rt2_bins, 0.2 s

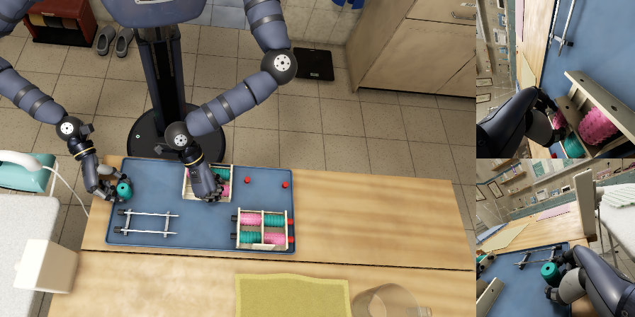R 473 -222 38, 42 70 -57, 86 -51 0, 23, tips 15 20 124, 15 73 125, 6 44 74, -10 40 66, -21 39 60. L 547 44 43, 7 64 -76, -92 34 21, 23, tips 14 -20 124, 15 -71 126, 6 -45 63, -10 -43 56, -22 -41 51. Camera 856 -84 937, -39 22 -89, 31 95 10

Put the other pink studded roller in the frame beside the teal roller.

0 128 128 129 128 128 128 206 128 129 128 128 126 128 128 128 128 128 128 128 128 128 128 128 134 144 121 130 128 187 128 128 128 128 127 128 128 128 130 128 129 130 127 127 129
